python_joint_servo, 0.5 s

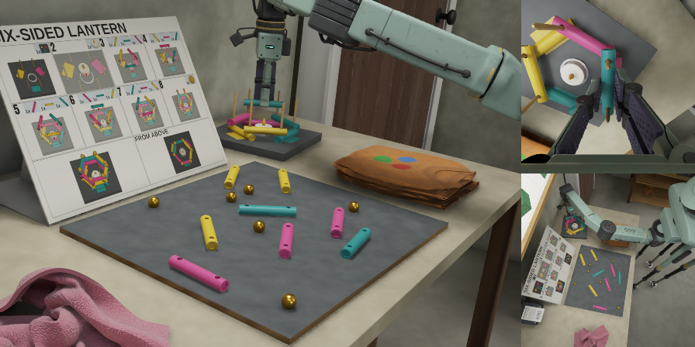R joints -7 107 98 65 72 91 -80, 798 -272 86, 0 0 -100, 40 -92 0, 16. Torso joints 601. Base. Camera 312 1091 415, 31 -89 -33, -93 -36 8
arm.servo_j([-0.129, 1.863, 1.703, 1.139, 1.249, 1.580, -1.405])
arm.gripper.move(0.016)
torso.move(0.601)
base.move(0.000, 0.000, 0.000)

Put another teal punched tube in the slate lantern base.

arm.servo_j([-0.134, 1.842, 1.716, 1.156, 1.263, 1.554, -1.413])
arm.gripper.move(0.012)
